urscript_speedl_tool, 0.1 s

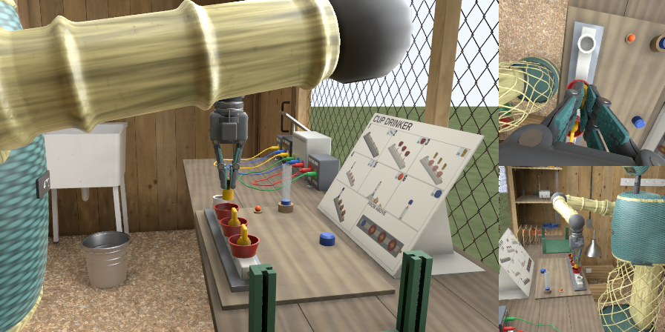R -44 239 957, 0 100 0, 100 0 8, 7. Base. Camera 374, 0 21 98, 100 -1 0

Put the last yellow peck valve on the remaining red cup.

speedl(in_tool([0.010, -0.010, 0.035, 0.00, 0.03, -0.31]), a=5)
rq_move(255)
set_base([0.000, 0.000, 0.00])
